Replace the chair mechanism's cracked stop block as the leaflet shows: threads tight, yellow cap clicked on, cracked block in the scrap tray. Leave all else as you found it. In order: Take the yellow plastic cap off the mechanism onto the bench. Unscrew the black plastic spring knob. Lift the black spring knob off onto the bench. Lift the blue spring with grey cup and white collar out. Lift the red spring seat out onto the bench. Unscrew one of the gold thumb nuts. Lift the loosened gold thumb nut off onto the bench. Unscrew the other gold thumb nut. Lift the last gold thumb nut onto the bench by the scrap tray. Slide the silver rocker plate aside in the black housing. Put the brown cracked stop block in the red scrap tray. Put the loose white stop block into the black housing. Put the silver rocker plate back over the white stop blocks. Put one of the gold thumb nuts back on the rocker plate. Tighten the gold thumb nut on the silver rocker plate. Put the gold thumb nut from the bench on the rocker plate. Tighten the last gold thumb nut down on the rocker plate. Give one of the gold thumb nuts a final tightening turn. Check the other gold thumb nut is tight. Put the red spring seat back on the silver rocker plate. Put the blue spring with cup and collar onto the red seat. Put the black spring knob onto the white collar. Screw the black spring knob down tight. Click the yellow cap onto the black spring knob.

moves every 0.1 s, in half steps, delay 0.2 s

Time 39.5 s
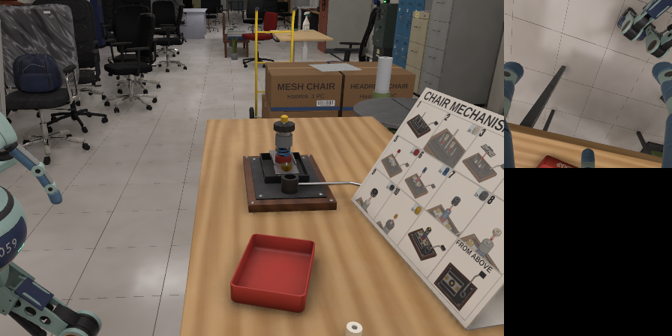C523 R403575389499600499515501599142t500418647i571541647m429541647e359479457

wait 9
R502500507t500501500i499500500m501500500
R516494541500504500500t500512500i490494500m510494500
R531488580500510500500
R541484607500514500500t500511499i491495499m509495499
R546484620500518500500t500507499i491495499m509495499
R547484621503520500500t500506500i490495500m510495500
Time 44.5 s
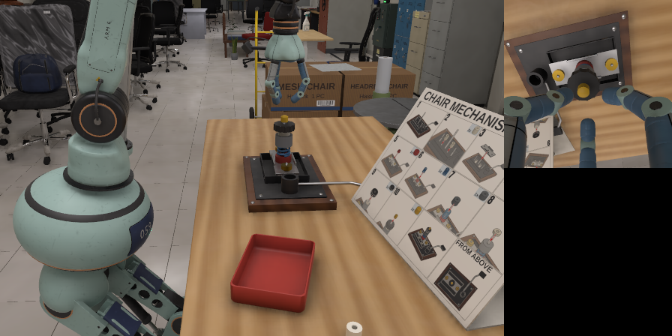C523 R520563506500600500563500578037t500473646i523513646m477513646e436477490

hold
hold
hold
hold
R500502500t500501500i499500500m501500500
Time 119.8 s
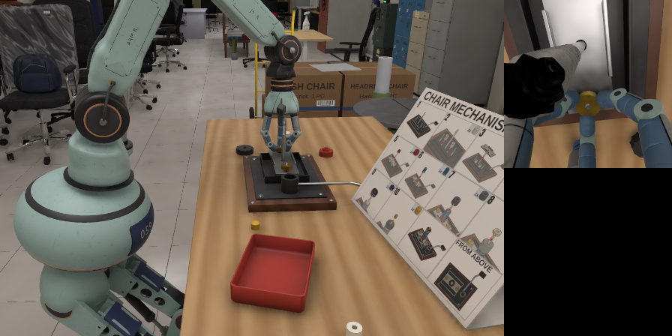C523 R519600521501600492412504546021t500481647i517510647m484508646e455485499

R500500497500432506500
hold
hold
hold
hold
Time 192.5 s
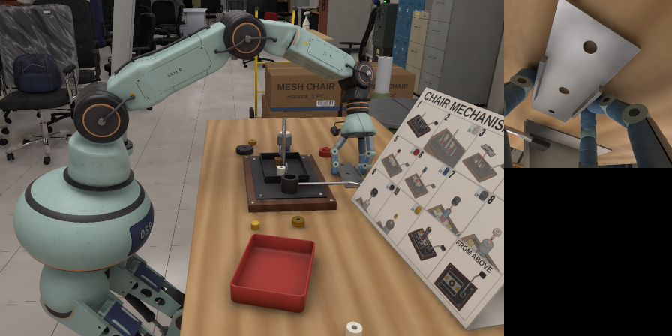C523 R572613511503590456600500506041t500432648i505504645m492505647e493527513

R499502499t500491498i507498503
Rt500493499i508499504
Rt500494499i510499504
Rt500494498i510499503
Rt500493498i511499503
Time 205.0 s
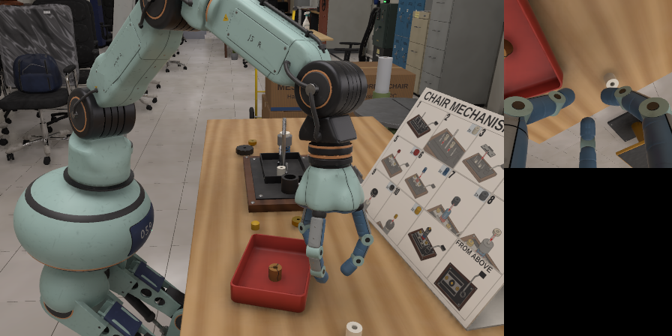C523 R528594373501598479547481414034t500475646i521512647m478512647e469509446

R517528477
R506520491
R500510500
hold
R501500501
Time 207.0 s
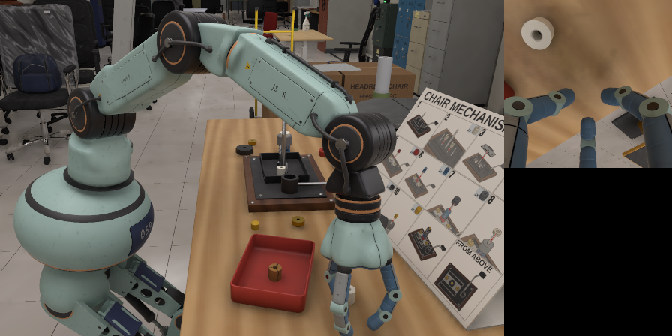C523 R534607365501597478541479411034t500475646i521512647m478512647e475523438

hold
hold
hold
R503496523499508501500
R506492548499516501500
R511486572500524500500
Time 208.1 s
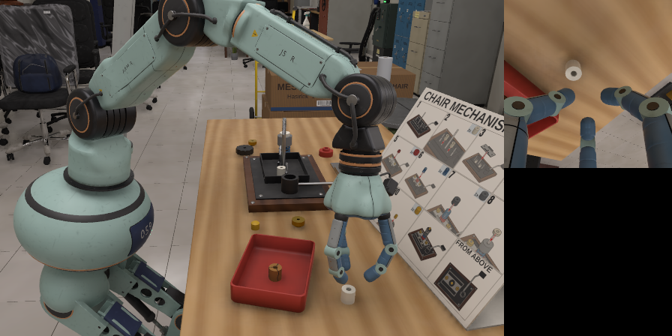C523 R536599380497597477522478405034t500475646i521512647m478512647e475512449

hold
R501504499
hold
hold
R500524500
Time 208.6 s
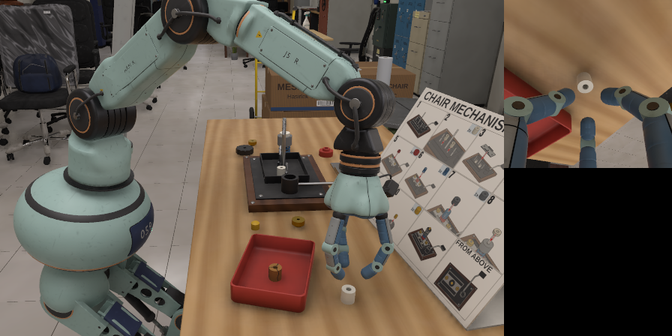C523 R537601386495597478517479404034t500475646i521512647m478512647e475512451

R500546500
R499554499
R500544497
R500528500
hold
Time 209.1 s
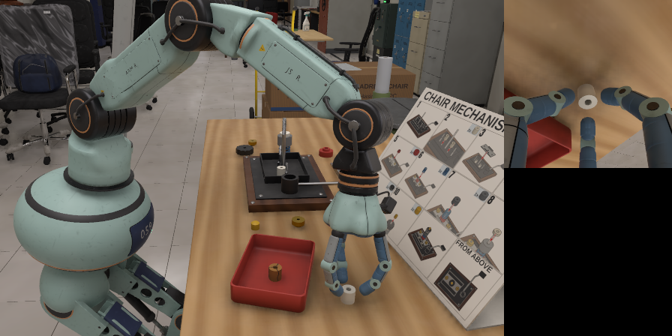C523 R537610386495597478517479404034t500475646i521512647m478512647e477515450

hold
Rt500499501
Rt500503501i495497500m505497500
Rt500504501
Rt500505500i495497500m505497500
Rt500506500i495497500m505497500
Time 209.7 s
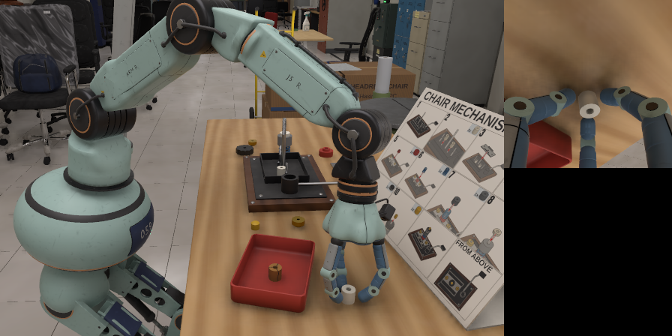C523 R537612386495597478517479404030t500477647i520511647m480511647e478516449

Rt500506500i495497500m505497500
Rt500505500i495497500m505497500
Rt500502499i496498498m504498498
Rt500507496i490495494m510495494
Rt500511494i485491491m515492491
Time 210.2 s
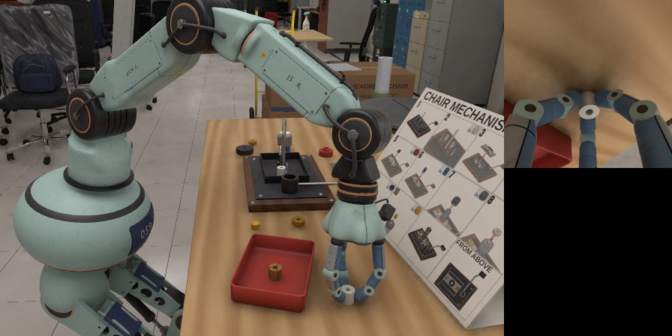C523 R537612386495597478517479404018t500483648i515508648m485509648e478516449

Rt500512494i484491491m516491491
hold
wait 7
R500498500
R500486500
R499468504
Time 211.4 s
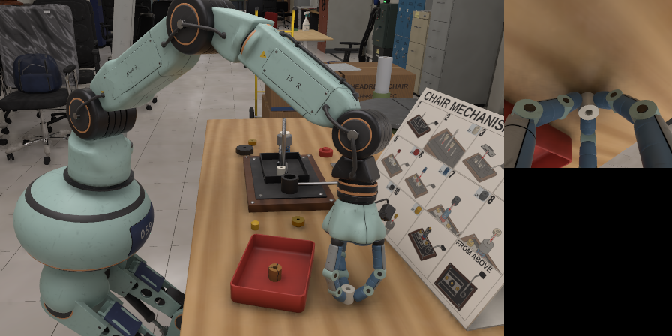C523 R537612386495597478517479404016t500484646i514507647m486508646e478516449

R495444523500498500500
R491424547500494500500
R488416572500492500500
R486420589501492501500i484493491m514491491
R483426598501490501500
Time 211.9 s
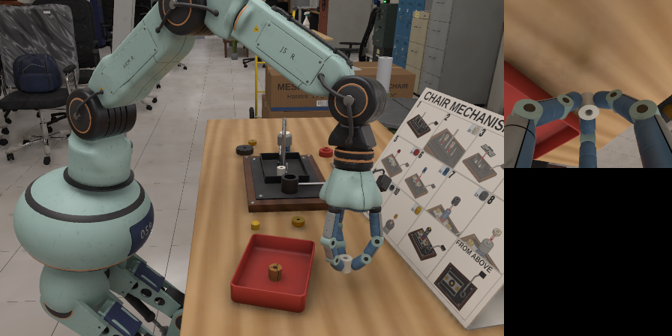C523 R536599392496597477519478404016t500484646i514507647m486508646e474509454

R482430602501490501500
R482434608501490501500
R482438611501488501500
R482442611501488501500
R480446609504488501500
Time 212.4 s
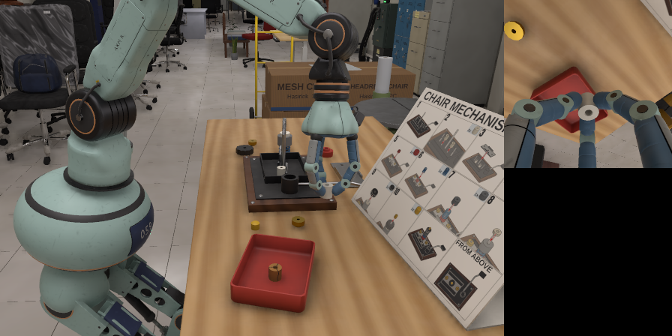C523 R531580420498597477528478407016t500484646i513508646m486507646e461491471

R480448615504488501500
R480452615501488501500
R481456618501488501500m515492492
R482460616501488501500
R481464621501488501500
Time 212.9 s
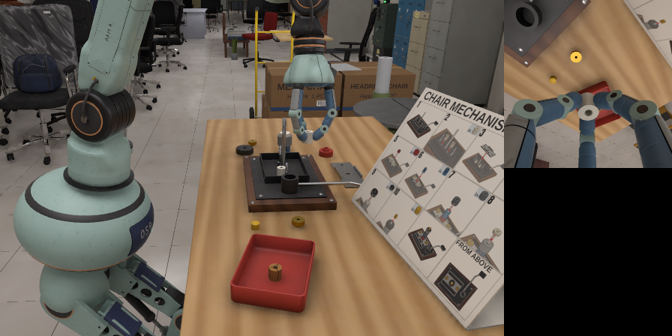C523 R526566450501597477539478410016t500484646i513508646m485507646e446481484

R479470619501486501500
R481478621503486503500
R481484623504488501500
R481498623503488500500
R481514621501488501500
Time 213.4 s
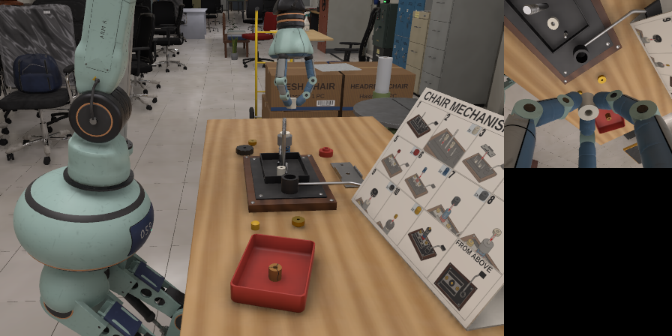C523 R521557482503597477550479416016t500484646i513508646m486507646e435477489

R483538615501490501500
R489564601501490501500
R493590574501490501500
R496610544501492501500
R502618516503492500500i486492491m515493492
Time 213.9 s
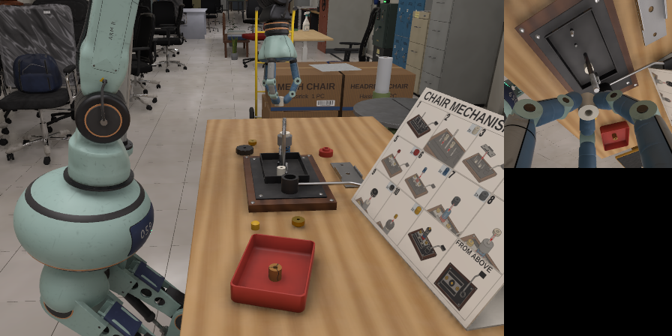C523 R517567511506597477558478422016t500484646i513508646m486507646e437477492

R504618496501494499500
R503596489
R503570489
R501550493
R501538499
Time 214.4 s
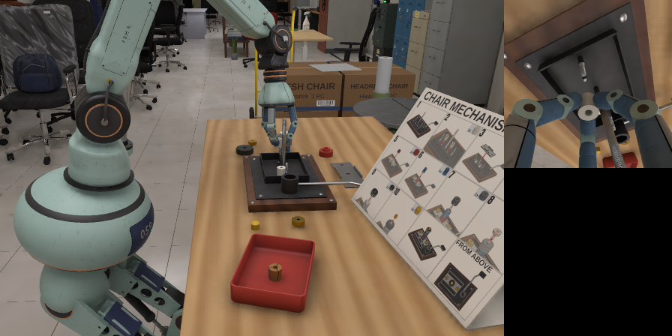C523 R517595513506597478562479424016t500484646i513507646m486508646e449482498

R500520500
R500506500
hold
hold
R501502501
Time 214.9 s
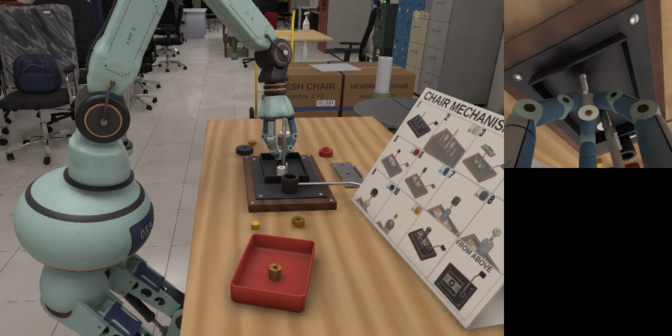C523 R517601513507597478562479424016t500484646i513507646m486508646e453484499

R503504503t500512494i485493492
R503506503
R503508503
R501510501
R500510500
R499510499
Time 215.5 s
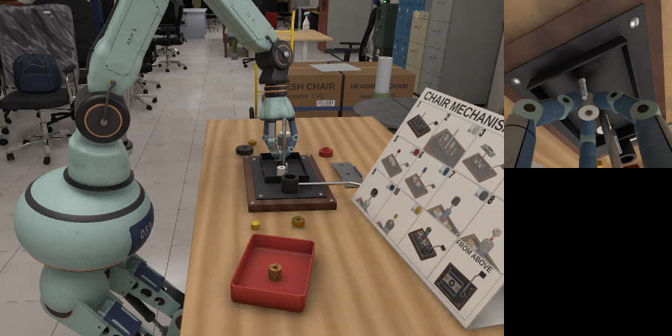C523 R518603513507597478562479424016t500484646i513507646m486508646e454485500

R500510500
R500510500
R500510500
R500510500
R500510500
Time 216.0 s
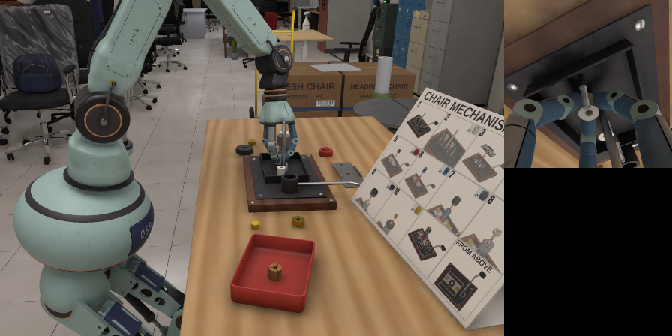C523 R518605513507597478562479424016t500484646i513507646m486508646e456486500

R500508500
R500500500
hold
hold
hold
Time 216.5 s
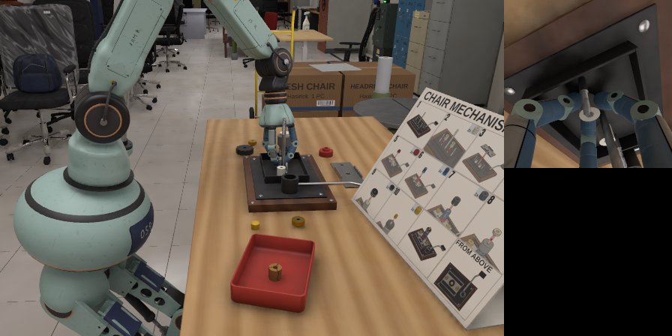C523 R518607513507597478562479424015t500485645i513508646m486509646e457486501

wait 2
R500500500500498500500t500509496i487494494m513492494
Rt500504499i495497498m505496498
R500500500500498500500t500499500i501500500m499500500
R500496500499496501500t500497500i502501500m498501500
R500476500t500496499i504502499m496503499
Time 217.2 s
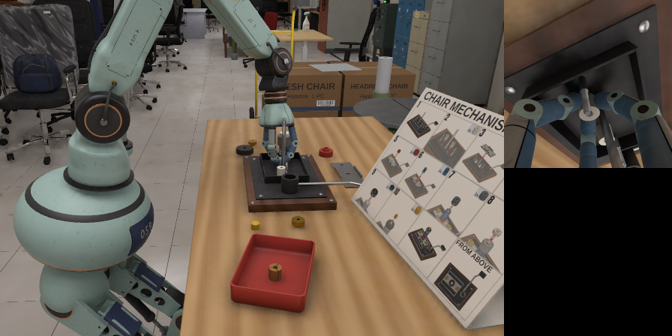C523 R518607513507597478563479425016t500485646i513508646m485509647e456486500

R501452501500500500500t500492500i507504500m494504500
R499440504501502499500m495503500
R496430510500504500500
R496410516m499500500
R500394520499498501500
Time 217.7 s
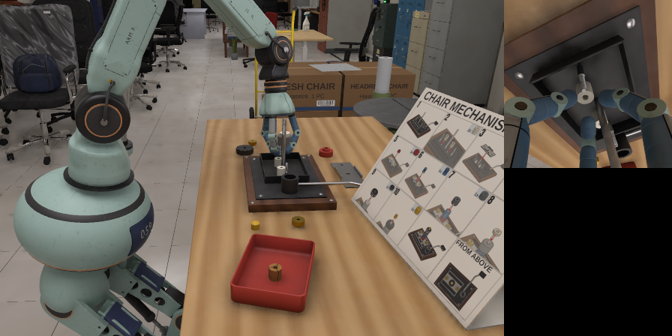C523 R518598514507597478563479426031t500477646i520512646m479512647e451483499

R517406514496488504500
R543430508493478507500
R581464500489468511500
R609494494486458514500
R621522490485452516500
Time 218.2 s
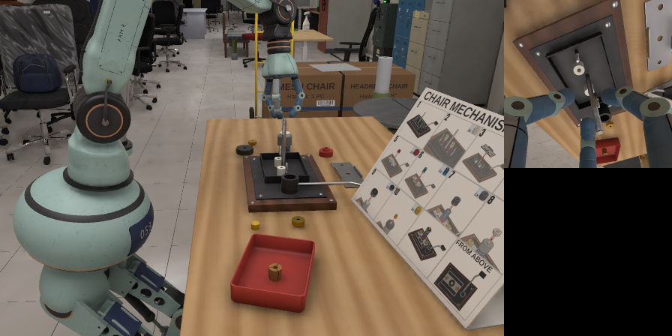C523 R520576517507597476567478429034t500475646i522513647m478512647e445480497

R621538487483448517500
R617550486485448519500
R614560486485450519500
R606570486485452519500
R595576486486456517500
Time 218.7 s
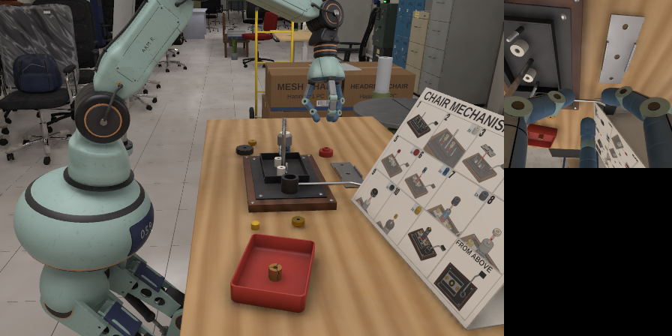C523 R551579514503594465594485469034t500475646i522513647m478512647e471497506

R569574489490466513500
R544568492493476510500
R520548497
R507528498499496499500
R501512499
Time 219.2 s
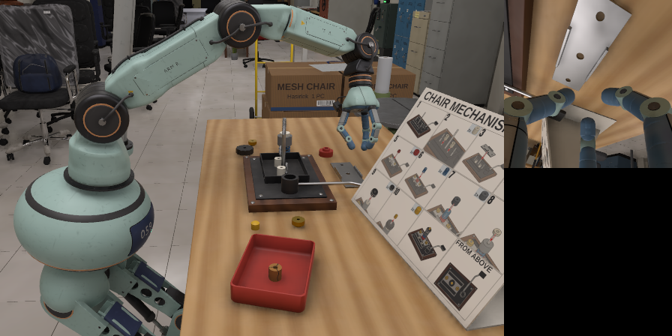C523 R573597511502590457600500504034t500475646i522513647m478512647e491522512

R500504500
hold
hold
Rt500493501i497498501m503498501
Rt500489502
Rt500489502m503498501
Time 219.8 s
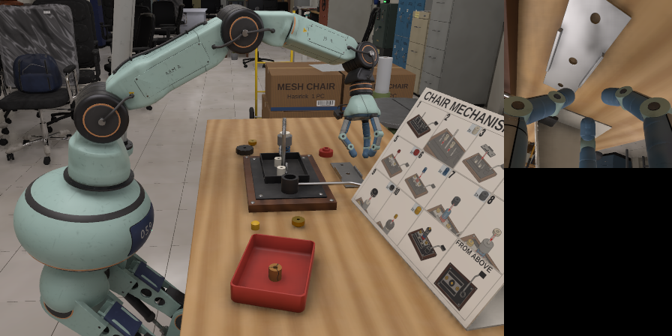C523 R574601511503590456600500506034t500475646i522513647m478512647e491523513

Rt500489502i497498501m503498501
Rt500489501i497498500m503498500
Rt500489501i497498501m503498501
Rt500489500i496498500m504498500
Rt500488500i496497500m504498500
